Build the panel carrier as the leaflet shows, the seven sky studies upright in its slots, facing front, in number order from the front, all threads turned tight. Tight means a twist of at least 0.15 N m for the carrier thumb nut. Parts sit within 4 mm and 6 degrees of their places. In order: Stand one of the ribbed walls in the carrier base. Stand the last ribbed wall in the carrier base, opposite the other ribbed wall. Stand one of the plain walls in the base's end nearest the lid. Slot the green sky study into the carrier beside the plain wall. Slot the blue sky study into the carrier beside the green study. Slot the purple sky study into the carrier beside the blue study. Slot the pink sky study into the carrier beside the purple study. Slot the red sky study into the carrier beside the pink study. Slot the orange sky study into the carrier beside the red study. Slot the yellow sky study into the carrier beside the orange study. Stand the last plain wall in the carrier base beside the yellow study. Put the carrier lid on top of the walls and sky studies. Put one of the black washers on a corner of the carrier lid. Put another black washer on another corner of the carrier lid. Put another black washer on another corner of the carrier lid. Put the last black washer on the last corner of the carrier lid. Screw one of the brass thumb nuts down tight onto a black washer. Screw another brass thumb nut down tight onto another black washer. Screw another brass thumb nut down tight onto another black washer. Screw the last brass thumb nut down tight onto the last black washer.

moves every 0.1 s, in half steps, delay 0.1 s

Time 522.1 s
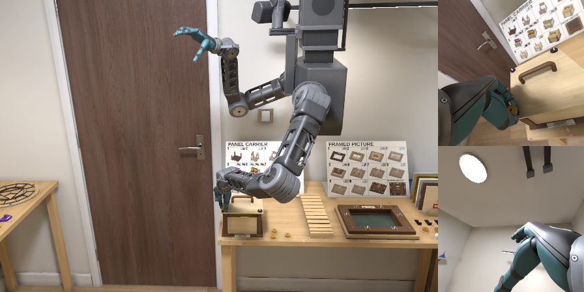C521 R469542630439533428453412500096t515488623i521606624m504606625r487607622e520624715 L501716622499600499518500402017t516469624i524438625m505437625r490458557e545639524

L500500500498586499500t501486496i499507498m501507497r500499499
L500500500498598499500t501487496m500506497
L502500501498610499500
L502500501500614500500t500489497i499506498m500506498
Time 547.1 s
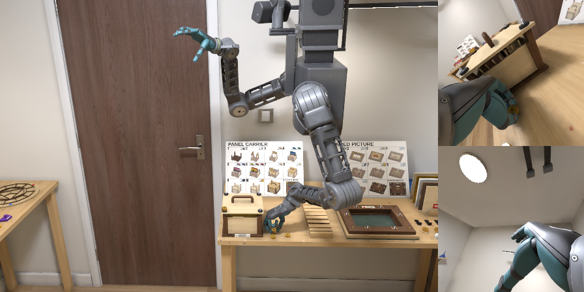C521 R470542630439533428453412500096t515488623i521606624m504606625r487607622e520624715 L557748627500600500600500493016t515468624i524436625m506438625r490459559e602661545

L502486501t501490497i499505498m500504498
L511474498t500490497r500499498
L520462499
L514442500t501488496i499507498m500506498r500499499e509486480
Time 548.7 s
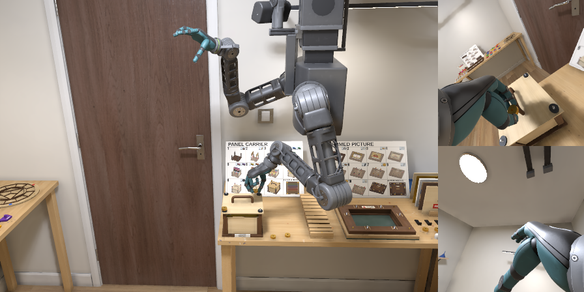C521 R470542630439533428453412500096t515488623i521606624m504606625r487607622e520624715 L532703642500600500600500493017t515468624i524436625m506438625r490457556e592668560

L408502551e437518569
L410516551t501489497e439512562
L414530548t501487496i498506498m499506497e442508557
L427534540t502486496i498507498
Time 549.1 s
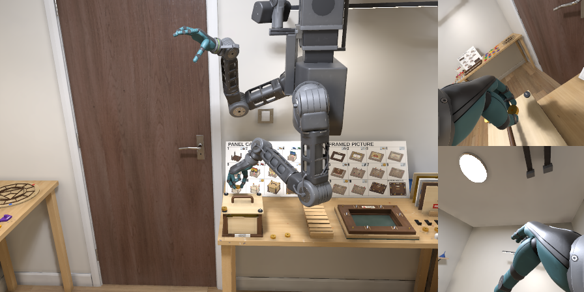C521 R470542630439533428453412500096t515488623i521606624m504606625r487607622e520624715 L515704652500600500600500493017t515469624i524436625m507438625r490457556e582671571

L443530531
L470520516t502484495i499508498m500507498
L489512505t501483494i499509497m500507497
Lt501486496i499508498m500506498
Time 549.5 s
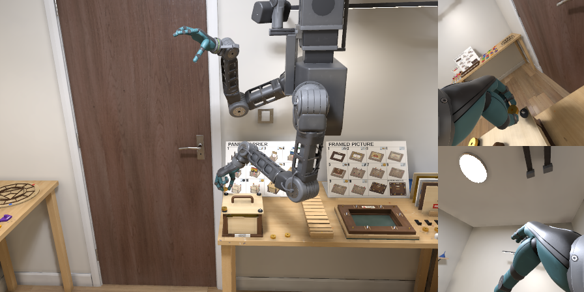C521 R470542630439533428453412500096t515488623i521606624m504606625r487607622e520624715 L503710659500600500600500493016t515468624i524436625m506438624r490457556e574671579

L500504500t500490497i499506498m500505498
Lt500491497
Lm501504498
hold
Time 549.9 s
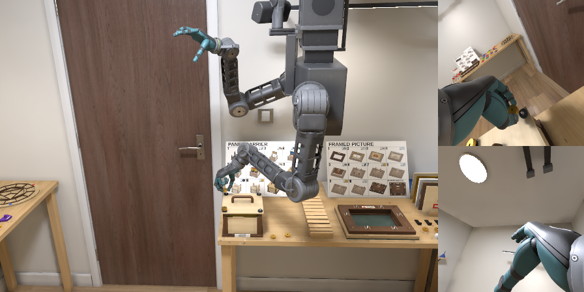C521 R470542630439533428453412500096t515488623i521606624m504606625r487607622e520624715 L503711659500600500600500493017t515468624i524436625m506438625r490457556e574671579

Lt501488497m500505498
Lt501486496i498507498m500506498
L503500507t501485496
L505502513t501486496
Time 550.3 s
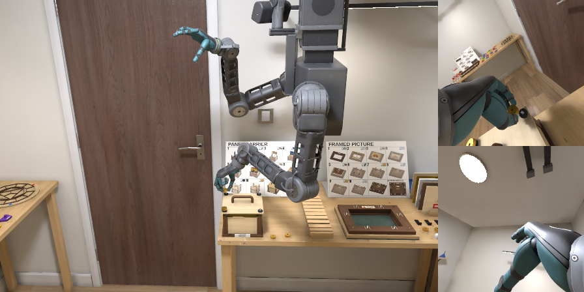C521 R470542630439533428453412500096t515488623i521606624m504606625r487607622e520624715 L503711659500600500600500493017t515468624i524436625m506438625r490457556e575671579

L506504516t501487496
L505504513i499507498
L503504507t501488497
L501504503t501489497i499506498m500505498
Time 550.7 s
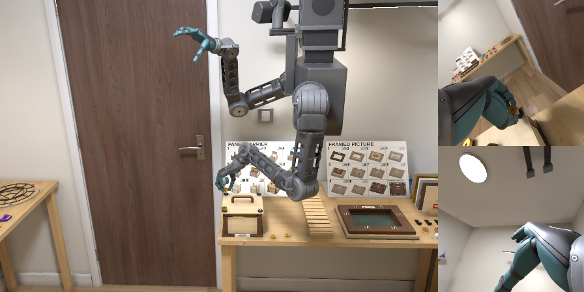C521 R470542630439533428453412500096t515488623i521606624m504606625r487607622e520624715 L504712661500600500600500493017t515468624i523436625m507438625r490457556e575671581

hold
Lt501489497
hold
Lt501490497
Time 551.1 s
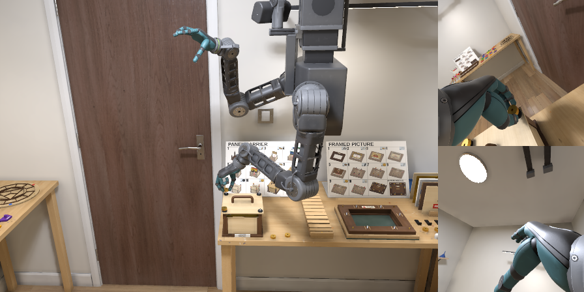C521 R470542630439533428453412500096t515488623i521606624m504606625r487607622e520624715 L504713662500600500600500493017t515469624i524436625m507438625r490457556e575671581

hold
L501502498
L500506500
L500508500t502488496
L500510500
L500512500t502487496
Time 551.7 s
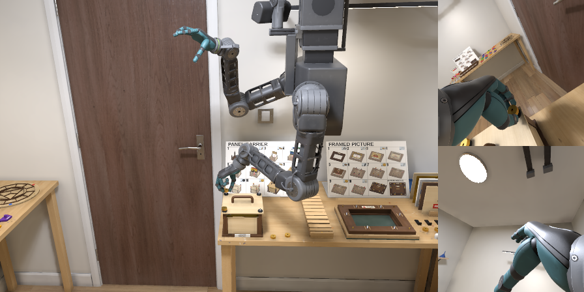C521 R470542630439533428453412500096t515488623i521606624m504606625r487607622e520624715 L504714662500600500600500493017t515469624i524436625m507438625r490457556e575671581

L500512500t501485496i499508498m499507498
L500506500t501483495i498510497m499508497
L500500500t502480493i498511497m500509496
Lt502479493m500509496
hold
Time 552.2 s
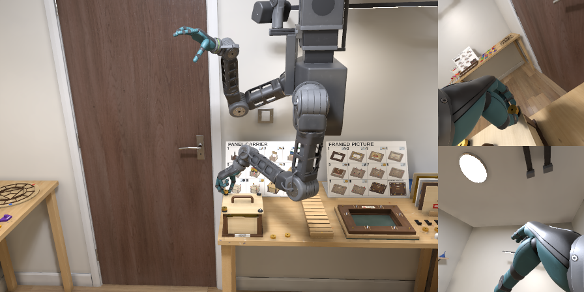C521 R470542630439533428453412500096t515488623i521606624m504606625r487607622e520624715 L504715662500600500600500493016t515468624i524436625m506438625r490457556e575671581

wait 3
L502500501500502500500t502483494i499509497m500508497
L502500501500510500500t501488496i499507498m500505498
L502500501500546500500t501491497i499506498m500504498
L502502501500586500500i499505499m500504499
L503502499500608500500m500505498e415476397
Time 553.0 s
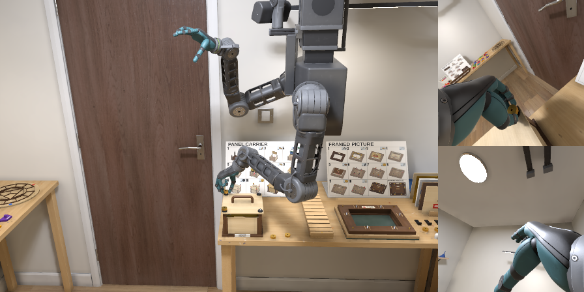C521 R470542630439533428453412500096t515488623i521606624m504606625r487607622e520624715 L504715662500600500596500471017t515468624i524436625m506437625r490457556e573671577

L503502499500612500500t501487496i499507498m500507498
L503502499501610498500t502484495i498509497m500509497
L503502499499606497500t502482494i498510497m500509496
L503502499499604497500
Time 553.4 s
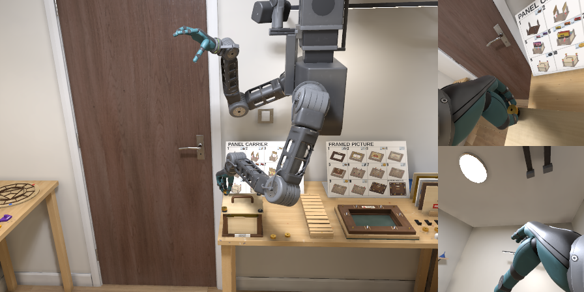C521 R469542630439533428453412500096t515488623i521606624m504606625r487607622e520624715 L504715661499600499537500407016t515468624i523437625m505438625r490457556e546661556

L503502499499604497500e404446503
L503502499499604497500
L503504499499604497500
L503504499498606499500
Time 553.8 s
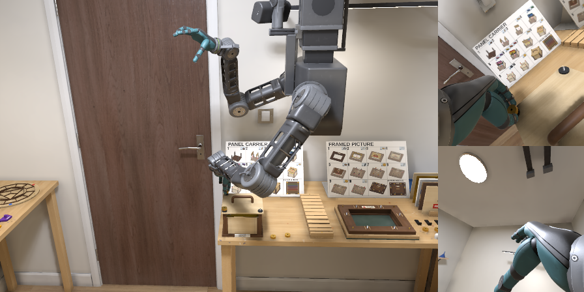C521 R469542630439533428453412500096t515488623i521606624m504606625r487607622e520624715 L503715661500600500463500407016t515468624i523437625m505438624r490457556e528650561

L503502499498610499500
L503502499498614499500
L503504499498616499500
L503504499498614499500
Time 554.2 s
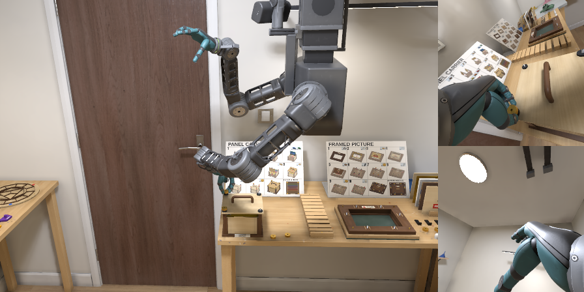C521 R469542630439533428453412500096t515488623i521606624m504606625r487607622e520624715 L503715661500600501407500463016t515468624i523437625m505438624r490457556e519644581

L504502501497614501500t501483494i499508497m501507497e481458610
L503502499497594501500e485456586
L503502499497550501500
Lt502481494i498508498
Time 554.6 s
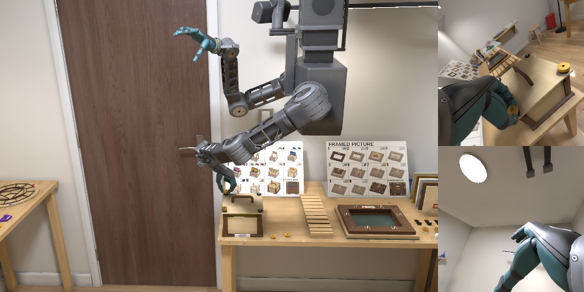C521 R470542630439533428453412500096t515488623i521606624m504606625r487607622e520624715 L503715662501600500403500525016t515469624i524438624m506438624r490457556e516636598

Lt502479493i498509497m500508497
L501502498500500500500
hold
Lt502480493
Lt501489497i499505499m500504499
L501500498499498502500t500499500i500501500m500501500
L501500498499476502500t500502500i500498500m500498500
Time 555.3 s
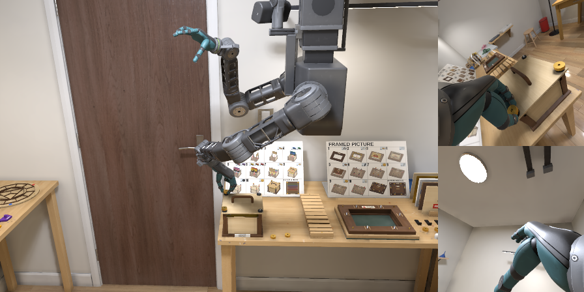C521 R470542630439533428453412500096t515488623i521606624m504606625r487607622e520624715 L503715662501600500403501526017t514469624i524437625m506438624r490457556e516636598

L501502498500434500500t500504500i500496500m500496500
L501502496502400501500e504530404
L501500496502386501500i500499500
L501498498503384499500t501501500m500499500r500501502
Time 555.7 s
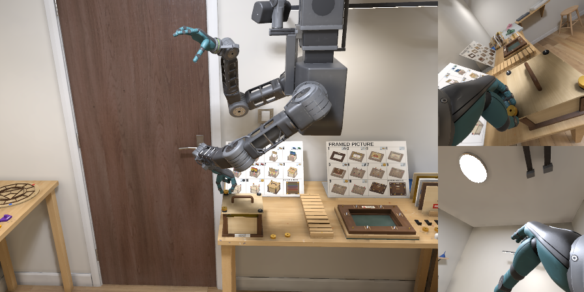C521 R470542630439533428453412500096t515488623i521606624m504606625r487607622e520623715 L503715661499600499406499465025t514473624i524434625m506434625r490457556e517641581

L502500501503384499500i500499500m500499500r500501504e534530388
L502498501503386499500t500501500i500499500r500501503
L501496503504388501500e555534411
L502496504504390501500e587558435
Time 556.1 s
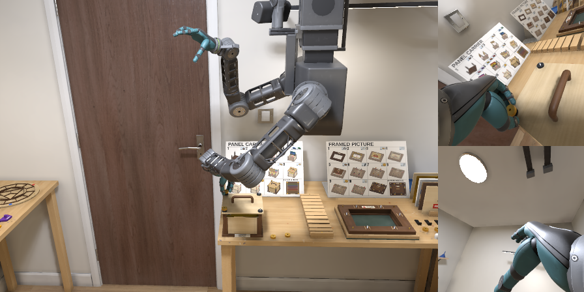C521 R470542630439533428453412500096t515488623i521606624m504606625r487607622e520624715 L504715660500600499461499408026t515474624i524433625m506432625r490458559e525648561

L503496502504394501500m500501500e598562458
L502498501504396501500
L498496503503396502500
L498496503502396501500
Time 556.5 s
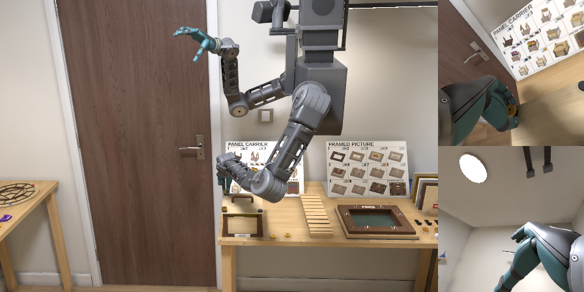C521 R470542630439533428453412500096t515488623i521606624m504606625r487607622e520623715 L504716661501600499526499403027t515474624i524433625m506432625r490458559e540657555

L499496504502394501500m500502499
L499496502501390503500t500498501i500501501m500501500r500501506
L499496502501386503500t501496500i500503500m500499500r500502507e592538589
L498496503501386503500t501495500i500504500
